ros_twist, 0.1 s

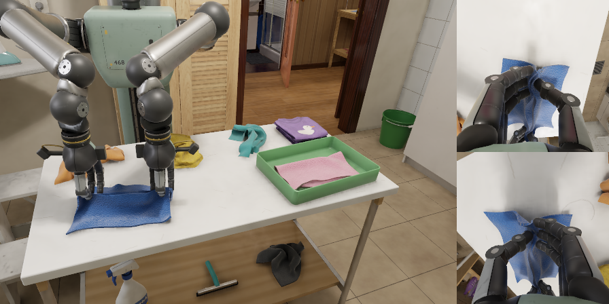R 641 -103 851, 0 -1 -100, -100 6 0, 5, tips 0 -9 142, 23 9 145, 0 14 146, -23 11 145. L 652 78 853, 0 -1 -100, 100 -5 0, 6, tips 0 10 143, 23 -8 145, 0 -14 146, -23 -10 146. Base. Camera 1346 113 1374, -84 17 -51, 17 98 3

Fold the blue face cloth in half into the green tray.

right_twist: {linear: {x: -0.001, y: 0.003, z: 0.087}, angular: {x: 0.00, y: 0.00, z: 0.00}}
right_gripper: {position: 0.000}
right_thumb: {thumb_x: 0.000, thumb_y: 0.000, thumb_z: 0.000}
right_index: {index_x: 0.000, index_y: 0.000, index_z: 0.000}
right_middle: {middle_x: 0.000, middle_y: 0.000, middle_z: 0.000}
right_ring: {ring_x: 0.000, ring_y: 0.000, ring_z: 0.000}
left_twist: {linear: {x: 0.002, y: -0.005, z: 0.097}, angular: {x: 0.00, y: -0.09, z: -0.01}}
left_gripper: {position: 0.000}
left_thumb: {thumb_x: 0.000, thumb_y: 0.000, thumb_z: 0.000}
left_index: {index_x: 0.000, index_y: 0.000, index_z: 0.000}
left_middle: {middle_x: 0.000, middle_y: 0.000, middle_z: 0.000}
left_ring: {ring_x: 0.000, ring_y: 0.000, ring_z: 0.000}
cmd_vel: {linear: {x: 0.000, y: 0.000}, angular: {z: 0.00}}
